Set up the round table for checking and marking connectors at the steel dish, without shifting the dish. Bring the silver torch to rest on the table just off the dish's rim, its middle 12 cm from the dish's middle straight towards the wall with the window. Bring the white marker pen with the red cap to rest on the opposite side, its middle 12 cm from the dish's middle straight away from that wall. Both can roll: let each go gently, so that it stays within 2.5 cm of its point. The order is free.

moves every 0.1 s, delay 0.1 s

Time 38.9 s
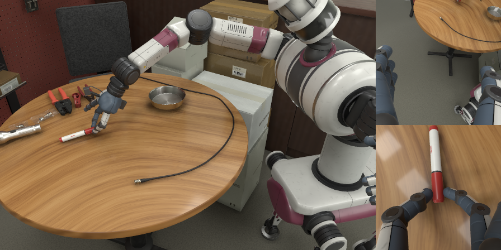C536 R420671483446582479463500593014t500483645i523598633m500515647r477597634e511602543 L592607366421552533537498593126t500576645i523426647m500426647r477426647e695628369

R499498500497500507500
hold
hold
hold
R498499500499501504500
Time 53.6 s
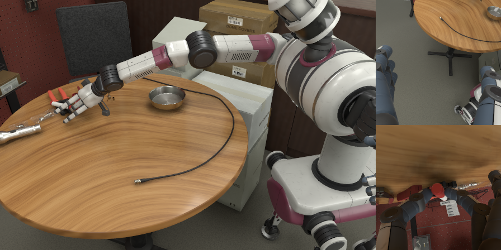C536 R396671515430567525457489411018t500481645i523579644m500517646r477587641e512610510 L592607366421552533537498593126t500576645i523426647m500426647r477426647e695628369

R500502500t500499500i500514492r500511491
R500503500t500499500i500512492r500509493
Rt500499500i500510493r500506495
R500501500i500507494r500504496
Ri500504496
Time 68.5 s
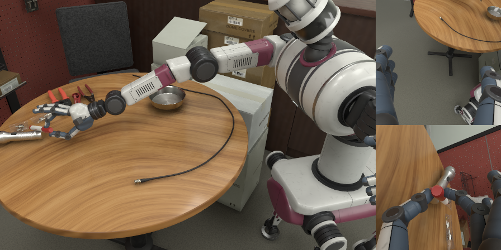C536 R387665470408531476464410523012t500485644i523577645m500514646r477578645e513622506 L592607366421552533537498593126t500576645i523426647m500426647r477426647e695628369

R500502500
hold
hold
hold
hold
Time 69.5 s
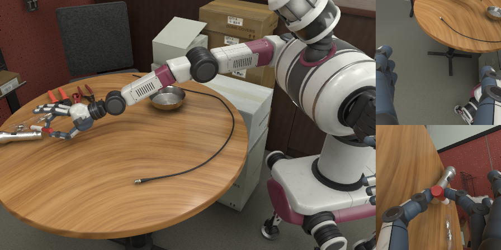C536 R387665470408531476464410522012t500485644i523577645m500514646r477578645e513622506 L592607366421552533537498593126t500576645i523426647m500426647r477426647e695628369

Re498500508
hold
Re498501508
hold
R501502499e498501506
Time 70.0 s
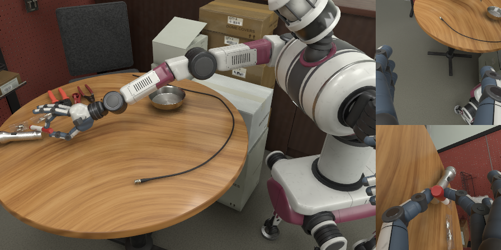C536 R387665470408531476464410523012t500485644i523577645m500514646r477578645e512622509 L592607366421552533537498593126t500576645i523426647m500426647r477426647e695628369

R502503497500501500500
R503503496
R504503494500501500500
R504502494500502500500
R504503493501502500500
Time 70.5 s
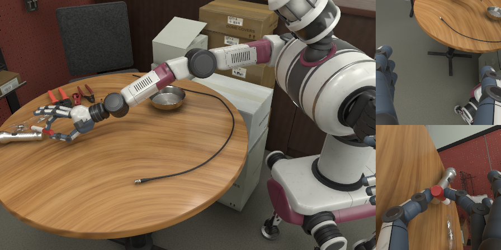C536 R389666468407530479465409523012t500484644i523577645m500514646r477578645e512622509 L592607366421552533537498593126t500576645i523426647m500426647r477426647e695628369

R504503493501502501500
R504503493500502501500
R504503493500502500500
R503503493501502500500
R503503492501502500500
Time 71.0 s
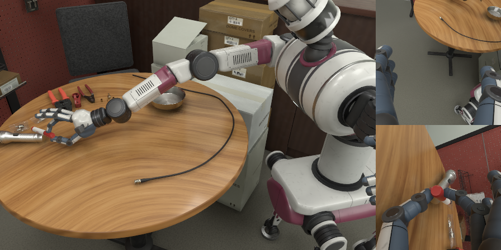C536 R390666465406528482468408522012t500484644i523577645m500514646r477578645e513622506 L592607366421552533537498593126t500576645i523426647m500426647r477426647e695628369

R503503492500502500500
R503502494500501500500
R502502495500501500500
hold
hold
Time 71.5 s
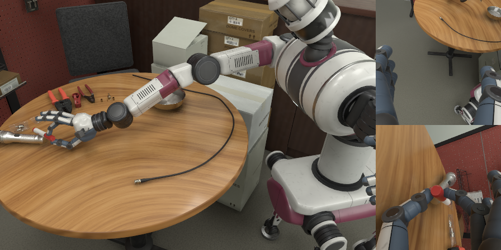C536 R391667462405527485470407522012t500484644i523577645m500514645r477578645e514624503 L592607366421552533537498593126t500576645i523426647m500426647r477426647e695628369

hold
hold
hold
hold
hold
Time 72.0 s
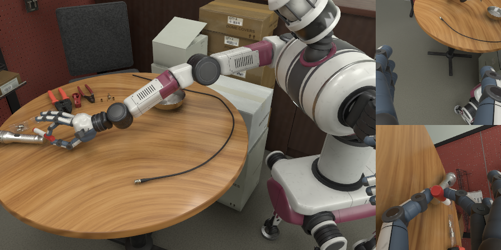C536 R391667462405527485470407522012t500484644i523577645m500514645r477578645e514624502 L592607366421552533537498593126t500576645i523426647m500426647r477426647e695628369

hold
hold
hold
R501502498
R502502496
R503502495
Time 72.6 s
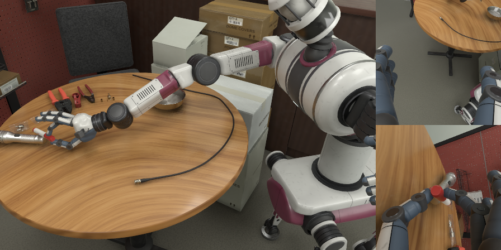C536 R391667461405527485470407522012t500484644i523577645m500514645r477578645e514624502 L592607366421552533537498593126t500576645i523426647m500426647r477426647e695628369

R504501493
R504501492
R503501492
R501499496
R500497499
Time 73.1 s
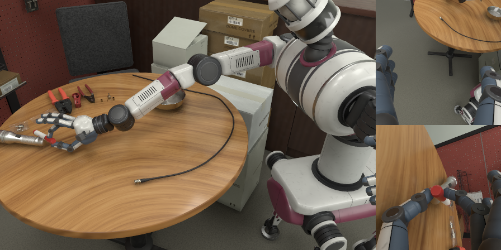C536 R393667458405527485470407522012t500484644i523577645m500514645r477578645e515624501 L592607366421552533537498593126t500576645i523426647m500426647r477426647e695628369

R499494501
R498491501
R499490500
R501490498
R502489495500499500500
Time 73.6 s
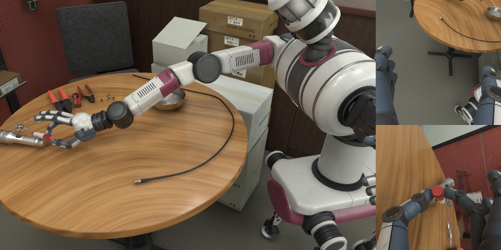C536 R393663458405527485470407522011t500485644i523577645m500514646r477578645e515621501 L592607366421552533537498593126t500576645i523426647m500426647r477426647e695628369

R503488491500498500500
R506491485499497499500
R508493480499497499500
R509498477499497499500
R508503478499497499500
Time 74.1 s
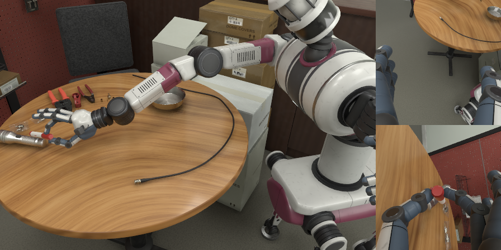C536 R395658452406528481468408522011t500485644i523577645m500514646r477578645e516616499 L592607366421552533537498593126t500576645i523426647m500426647r477426647e695628369

R507507482500497499500
R505509488500498499500
R503510493
R501510496
R500506499
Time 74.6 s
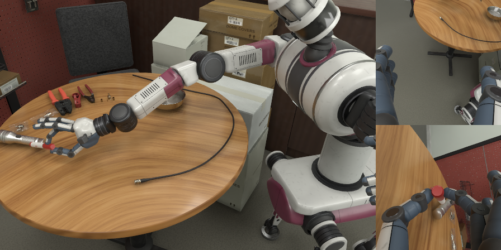C536 R399661443407530478466408521011t500485644i523577645m500514646r477578645e517619496 L592607366421552533537498593126t500576645i523426647m500426647r477426647e695628369

R500503500
hold
R500500500
hold
R501502503500499499500
R502505507501499499500
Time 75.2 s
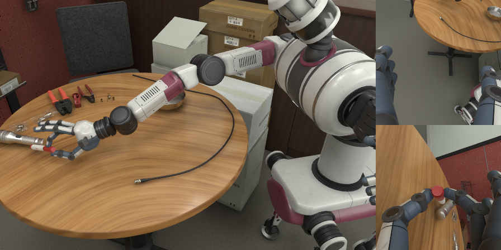C536 R399663443407530477466409521011t500485644i523577645m500514646r477578645e517620496 L592607366421552533537498593126t500576645i523426647m500426647r477426647e695628369

R503505509501499499500
R503503510500499499500
R504500515499498499500
R506500521499497499500
R506499527499495499500
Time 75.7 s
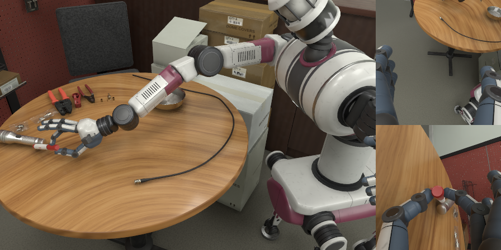C536 R400664449408531475464409520011t500485644i523577645m500514646r477578645e514611503 L592607366421552533537498593126t500576645i523426647m500426647r477426647e695628369

R505499531498494499500
R503498533498494499500
R500498533498494499500
R497498531499494499500
R495499528499494499500
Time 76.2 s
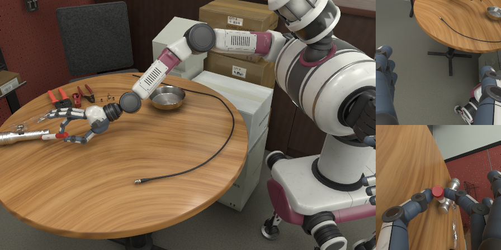C536 R402664465412531465460410519011t500485644i523577645m500514646r477577645e510604526 L592607366421552533537498593126t500576645i523426647m500426647r477426647e695628369

R495500521499496499500
R496500515499497499500
R498496507
R501491502
R501486499
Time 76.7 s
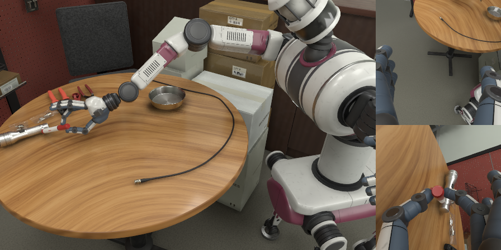C536 R400663474415532459458411518011t500485644i523577645m500514646r477577645e509606535 L592607366421552533537498593126t500576645i523426647m500426647r477426647e695628369

R498483501
R492484506499500499500
R487487510
R483493513498499498500
R480497515498499498500
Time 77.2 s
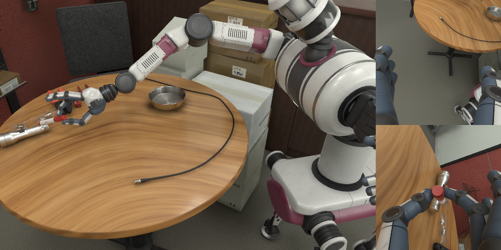C536 R397655476415533459457412519011t500485644i523577645m500514646r477578645e510605536 L592607366421552533537498593126t500576645i523426647m500426647r477426647e695628369

R479502516497499498500
R480506516
R484511514498500499500
R489512510498500499500
R494511505
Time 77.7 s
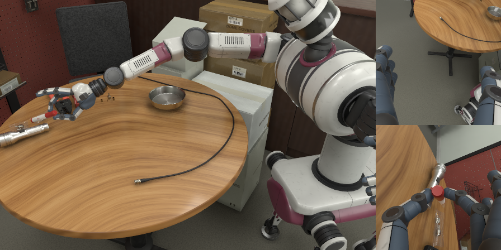C536 R387657483417534456454414521011t500485644i523577645m500514646r477578645e508618535 L592607366421552533537498593126t500576645i523426647m500426647r477426647e695628369

R497510503
R499509500
R501508499t500520490m500472486
R503507498
R503505499
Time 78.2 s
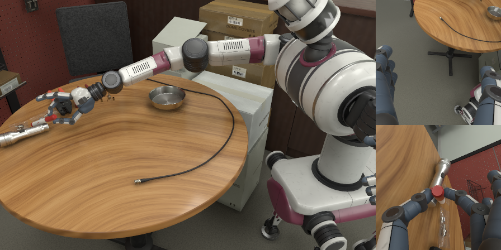C536 R386662485417534456453414522011t500485644i523577645m500514646r477578645e509625533 L592607366421552533537498593126t500576645i523426647m500426647r477426647e695628369

R503505499
R502506498
hold
hold
hold
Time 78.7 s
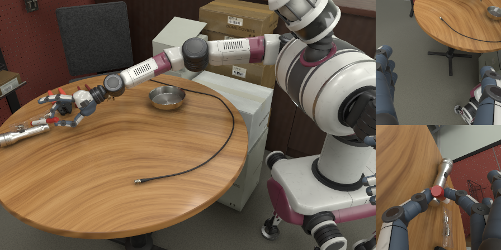C536 R387664484416533456454414522012t500485644i523577645m500514646r477578645e509625534 L592607366421552533537498593126t500576645i523426647m500426647r477426647e695628369

hold
hold
hold
hold
hold
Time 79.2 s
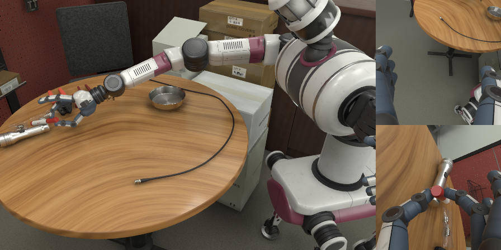C536 R387664484416533456454414522012t500485644i523577645m500514646r477578645e509625535 L592607366421552533537498593126t500576645i523426647m500426647r477426647e695628369

hold
R502502498500501498500
R504502496
R506501493500502499500
R508503493500504499500
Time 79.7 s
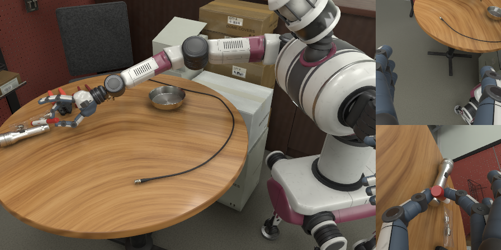C536 R388664483416534457454414522012t500485644i523577645m500514646r477578645e509623535 L592607366421552533537498593126t500576645i523426647m500426647r477426647e695628369

R510503490500505499500
R511503490500506499500
R511504489501507499500
R510504490501508500500
R510503490501507500500
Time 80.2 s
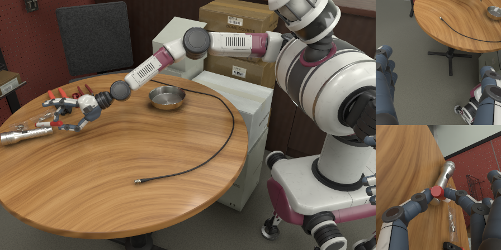C536 R393664479412533465457413526012t500485644i523577645m500514646r477578645e509612530 L592607366421552533537498593126t500576645i523426647m500426647r477426647e695628369

R509503490502507499500
R509503488502507499500
R509503488501507500500
R506503491501506500500
R504503494501504499500
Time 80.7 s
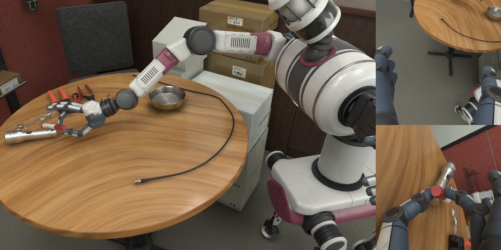C536 R397665473408532478463412529012t500485644i523577645m500514646r477578645e512605516 L592607366421552533537498593126t500576645i523426647m500426647r477426647e695628369

hold
hold
hold
hold
R501502498
R502502496500501498500
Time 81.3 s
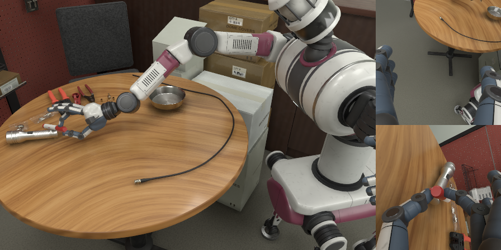C536 R398665472407532481464411529012t500485644i523577645m500514646r477578645e512604514 L592607366421552533537498593126t500576645i523426647m500426647r477426647e695628369

R504502493500503498500
R506502491500504499500
R506503489501506499500e507499477
R506503487501507499500e509501473
R506502486500507499500e509502475
